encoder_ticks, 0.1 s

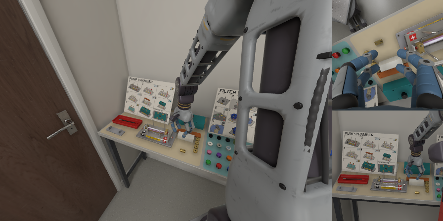R joints 8 13 126 0 41 -36, 692 -54 126, 1 0 -100, 88 47 1, 40, tips 19 -28 147, 18 28 147, -18 27 146, -18 -27 146. Torso joints 410. Base. Head -18 33. Camera 297 162 541, 80 -26 -54, -31 -95 0
2134,2195,3480,2047,2511,1643,40,19,-28,147,18,28,147,-18,27,146,-18,-27,146,410,0,0,2048,1840,2422

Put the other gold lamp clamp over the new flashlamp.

2153,2205,3517,2050,2470,1439,40,19,-29,147,18,28,147,-18,27,147,-18,-28,146,410,0,0,2048,1842,2422
